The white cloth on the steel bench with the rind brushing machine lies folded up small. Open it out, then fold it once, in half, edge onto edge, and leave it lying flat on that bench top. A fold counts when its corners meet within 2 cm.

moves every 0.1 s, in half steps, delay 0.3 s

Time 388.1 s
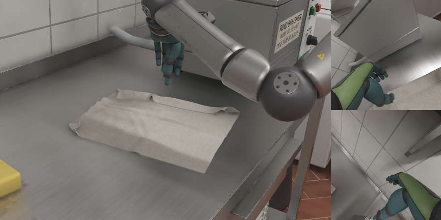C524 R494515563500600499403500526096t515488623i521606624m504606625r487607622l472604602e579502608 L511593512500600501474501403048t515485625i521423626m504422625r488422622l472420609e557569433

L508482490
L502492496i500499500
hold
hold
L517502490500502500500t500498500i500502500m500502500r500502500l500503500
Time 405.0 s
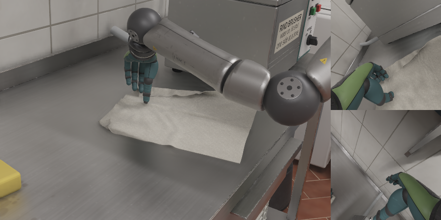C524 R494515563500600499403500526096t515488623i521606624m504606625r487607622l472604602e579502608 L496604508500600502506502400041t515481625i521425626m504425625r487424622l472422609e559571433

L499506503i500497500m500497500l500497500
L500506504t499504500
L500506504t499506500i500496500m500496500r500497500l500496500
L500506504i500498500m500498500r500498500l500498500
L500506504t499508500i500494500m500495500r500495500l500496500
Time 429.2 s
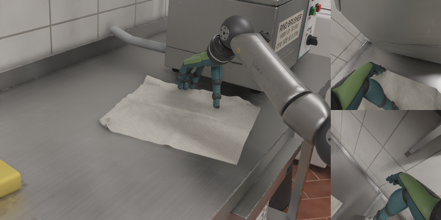C524 R494515563500600499403500526096t515488623i521606624m504606625r487607622l472604602e579502608 L531606517498600503552504415096t515513623i521397625m504394625r487394622l473398604e583587426

L494468494500484500500t500488501i500507500m500508500r500508500l499508504
L488470488500470500500t500485501i500510500m500512500r500511500l500510505
L479472477500464500500t500489500i500508499m500512500r500511500l500511503
L471478468499464498500t500489500i500509499m500512500r500511500l500511502
L464482463499464498500t500488500i500511500m500512500r500511500l500511500
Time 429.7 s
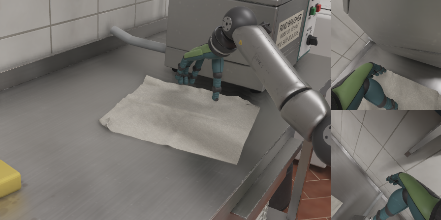C524 R494515563500600499403500526096t515488623i521606624m504606625r487607622l472604602e579502608 L531601516497600503559504419085t515502625i521403626m504400625r487399622l472404607e582586426

L458482458500464500500t500488500i500512500m500512500r500511500l500512500
L455486452500464500500t500490500i500512500m500512500r500512500l500510500
L454490451500464500500t500491500i500512500m500512500r500512500
L454492455500462500500t500499500i500502500m500501500r500508500l501500500
L455494457499462498500t500493498i500504499m500502499r500506500l500501500
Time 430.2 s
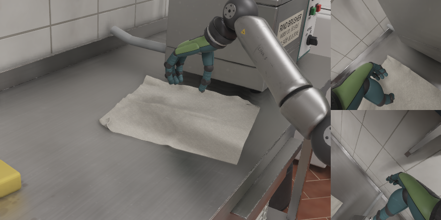C524 R494515563500600499403500526096t515488623i521606624m504606625r487607622l472604602e579502608 L521595507497600502583504444048t515483625i521420625m504420625r487418622l472424609e582587428

L457498460497464499500t500497500i500503500m500504500
L459500464498464501500t500498500i500503500m500503500
L461502467500462500500
L461502467500462500500t500499500i500501500m500501500
L459504467497464499500t500501500
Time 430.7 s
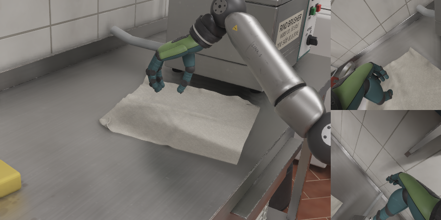C524 R494515563500600499403500526096t515488623i521606624m504606625r487607622l472604602e579502608 L509593495497600501597503475031t515475624i521430625m504429625r487429622l472428609e581587429

L459506467497464499500t500501500
L458506469500464500500t500501500
L458508469500464500500
L458510469498464501500
L456512470498464501500
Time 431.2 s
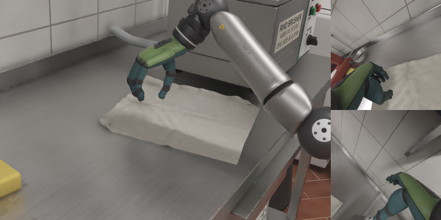C524 R494515563500600500403500526096t515488623i521606624m504606625r487607622l472604602e579501608 L498594486497600500599503511031t515476624i521431625m504430625r487430622l472428609e578587434

L460514473500468500500
L468512477500472500500
L481508488
L493502497498494501500
hold
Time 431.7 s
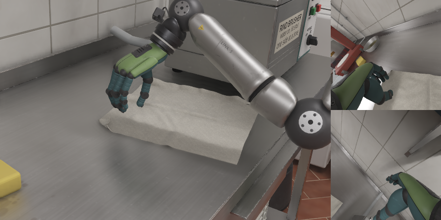C524 R494515563500600500403500526096t515488623i521606624m504606625r487607622l472604602e579501608 L487597478498600499591503541031t515476624i521431625m504430625r487430622l472428609e573586440

L501500502500500500500
L501502502
L506514506
L509528511
L508530509498500501500
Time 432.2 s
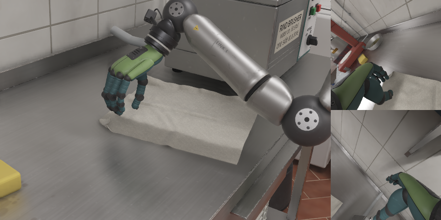C524 R494515563500600499403500526096t515488623i521606624m504606625r487607622l472604602e579501608 L486598477497600498589503546031t515476624i521431625m504430625r487430622l472428609e572585442

L502526503
L500522500
L500520500
hold
L502506499t500502500i500497500m500498500r500498500l500498500
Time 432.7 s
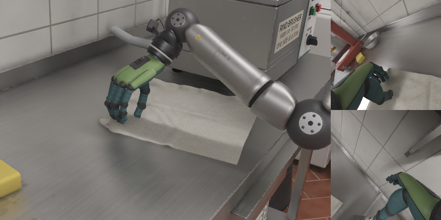C524 R494515563500600499403500526096t515488623i521606624m504606625r487607622l472604602e579502608 L487604478497600498589504546031t515476624i521431625m504430625r487430622l472428609e574587443

L499506498t500503500
L496506498t500504500i500497500m500497500r500497500l500497500
L495506496t500506500i500497500m500497500r500497500l500497500
L495506496t500506501m500497500l500497500
L495504496t501508501i500496500m500496500r500496500l500496500
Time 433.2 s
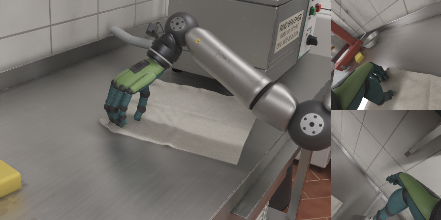C524 R494515563500600499403500526096t515488623i521606624m504606625r487607622l472604602e579502608 L487605478497600498589504546034t515477624i521428625m504429625r487428622l472426609e575587443

L495506496
L495506496t500509500i500495500m500495500r500495500l500495500
L495506496t500507500i500498500m500498500r500498500l500498500
L496506498t500510500i500495500m500495500r500495500l500495500
L496506498t500507500i500497500m500497500r500497500l500498500
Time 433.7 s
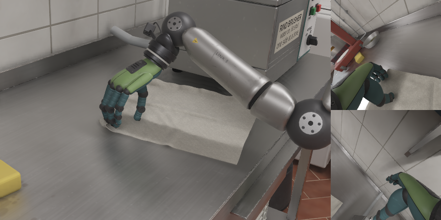C524 R494515563500600499403500526096t515488623i521606624m504606625r487607622l472604602e579501608 L485605477497600498589504546046t515484624i521423625m504423625r487423622l472421609e574587443

L496506498t500509499i500495500m500495500r500495500l501495500
L495506496
L495506496t501508499i500495500m500495500r500495500
L496504498t501506500i500496500m500496500r500496500l500497499
L496504498t501506500i500495500m500495500r500495500l500496499
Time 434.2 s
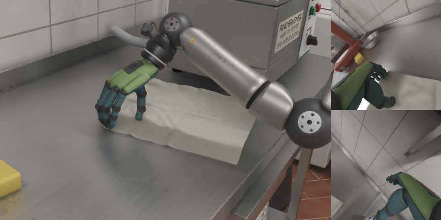C524 R494515563500600499403500526096t515488623i521606624m504606625r487607622l472604602e579501608 L484605477497600498589503546062t515494624i521417625m504417625r487417622l472414609e574586443

L496504498i500496500m500495500r500496500l500495499
L495504496t500504500i500496500m500495500r500495500l500496499
L495504496i500496500m500496500l500497499
L495504496t500504501i500496500m500496500r500496500l500497499
L495504499i500496500r500497500l500497499
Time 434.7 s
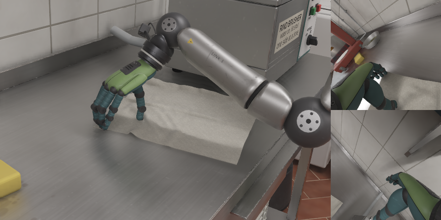C524 R494515563500600499403500526096t515488623i521606624m504606625r487607622l472604602e579501608 L482605476497600498589503546077t515502623i521410625m504410625r487410622l473408608e573586443

L495504499t500503500i500496500m500496500r500496499l500496498
L493504497t500501500
L487504489
L477502481t500497501e490490487
L468502475500500500500t500493502i499502500m500501500r500504500l499501501
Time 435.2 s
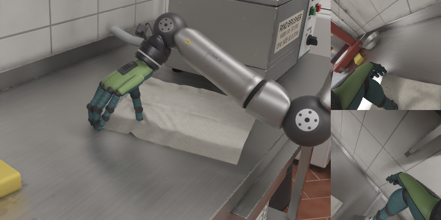C524 R494515563500600499403500526096t515488623i521606624m504606625r487607622l472604602e579501608 L481606475497600498589503546089t515508624i521404625m504404625r487404622l473404606e572585443

L465504472t500489502i499504501m500502500r500506500l499503501
L464504471500500500500t500496501i500499500m500499500r500498500l499498499
L464504471t500497501i500501500m500501500r500500501l500499500
L466504474500500500500t501494501i500503500m500502500r500503500l500502501
L473500479t501488502i500506501m500504500
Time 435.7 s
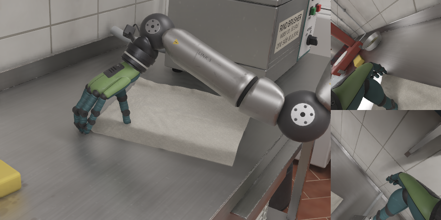C524 R494515563500600499403500526096t515488623i521606624m504606625r487607622l472604602e579501608 L474605470498600499589502546086t515505625i521405626m504404625r487407621l472406607e569583441

L486486488t501488502
L495472496498502501500t500493501i500503500r500502500l500502501
L507460503499514503500t500500499i500500499
L520458509501528502500t500508498i500492499m500495500r500493500l500494497
L536462518500534500500
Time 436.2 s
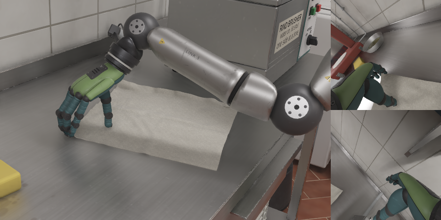C524 R494515563500600499403500526096t515488623i521606624m504606625r487607622l472604602e579501608 L467604465499600499589501546073t515496626i521410627m504407625r487409621l472407608e565579441

L548470525500534500500
L548480525500530500500
L537490519502520499500
L522496513502510499500
hold
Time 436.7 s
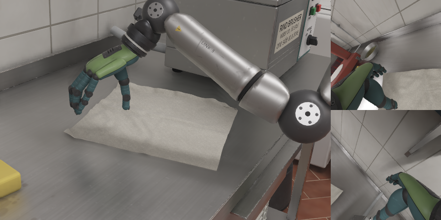C524 R494515563500600499403500526096t515488623i521606624m504606625r487607622l472604602e579502608 L476594469498600499598503521085t515503625i521403626m504403625r487403621l473405607e567579434

hold
hold
L510502505500516500500t500495500i500505500m500505500r500506500l500507502
L521504511500530500500t500489500i500510500m500511500r500512500l500512502
L526504512500536500500t500489500i500511500m500512500r500513500l500513501
L526502512500536500500t500490500i500511500m500512500r500513500l499509499
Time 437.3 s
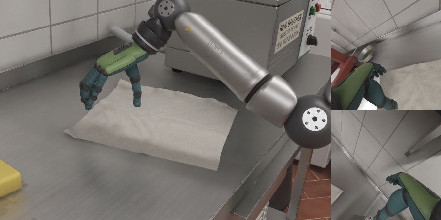C524 R494515563500600499403500526096t515488623i521606624m504606625r487607622l472604602e579502608 L480593471498600500599502515086t515503625i521403626m504402625r487402621l473405607e570581432

L527502514500536500500t500490500i500511500m500512500r500512500l499508499
L526502512500536500500t500490500i500511500m500512500r500511500l500505500
L526504512502538499500t500490500i500507500m500505500r500505500
L526504512502538499500t500497500i500506500m500505500r500503500
L527502514500536500500t500497500
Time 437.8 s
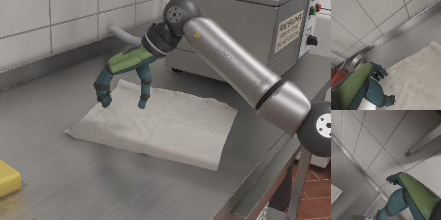C524 R494515563500600499403500526096t515488623i521606624m504606625r487607622l472604602e579502608 L486594475498600500599502483054t515488625i521419626m504420626r487421621l472423609e574581425

L527502514500538500500t500498499m500502499
L526504512502538499500t500492498i500505499m500502499
L524504513503536501500t500498500i500501500m501500500
L527504514500536500500i500499500m500500501
L527504514500536500500
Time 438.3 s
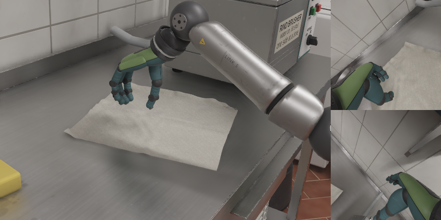C524 R494515563500600499403500526096t515488623i521606624m504606625r487607622l472604602e579502608 L494595479498600500586501450036t515479625i521428626m504428625r487428621l473426609e577579418

L526504512500538500500
L526504512502536499500
L524502513502536499500
L525502515500538500500
L527504514500538500500
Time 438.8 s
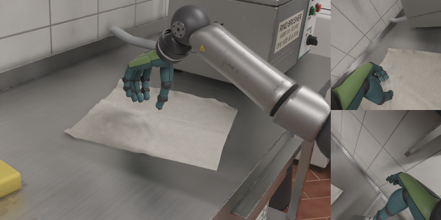C524 R494515563500600499403500526096t515488623i521606624m504606625r487607622l472604602e579502608 L501596482498600501564502423034t515477624i521429625m504429626r487428621l473426609e578577414

L527504514500536500500
L525502515500536500500
L525502515500536500500
L527504514502538499500
L526504512502538499500
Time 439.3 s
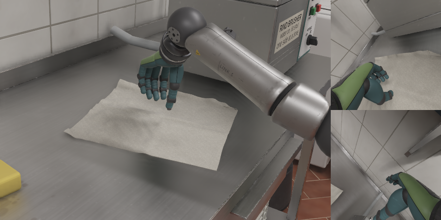C524 R494515563500600499403500526096t515488623i521606624m504606625r487607622l472604602e579501608 L508597486499600502534502406034t515477624i521429625m504429626r487428621l473426609e576575413

L527504514500538500500
L527504514500536500500
L525502515499536498500
L525502515499536498500
L528504516500536500500
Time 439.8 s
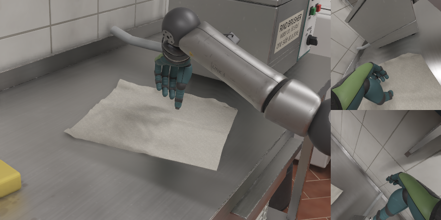C524 R494515563500600500403500526096t515488623i521606624m504606625r487607622l472604602e579501608 L515598490500600502499502400034t515477624i521429625m504429626r487428621l473426609e574574414

L527504514500538500500
L527504514500538500500
L525502515500536500500
L528504516502536499500
L525504515500536500500
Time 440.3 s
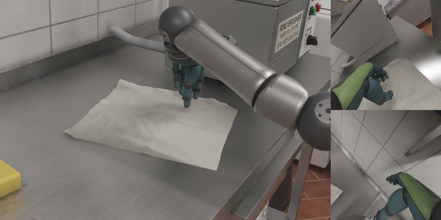C524 R494515563500600500403500526096t515488623i521606624m504606625r487607622l472604602e579501608 L523599494501600501465502407034t515477624i521429625m504429626r487428621l473426609e570573418

L527504514500538500500
L527502514500538500500
L527502514500538500500e478486513
L527502514500538500500e476480510
L524502513500536500500e476478510
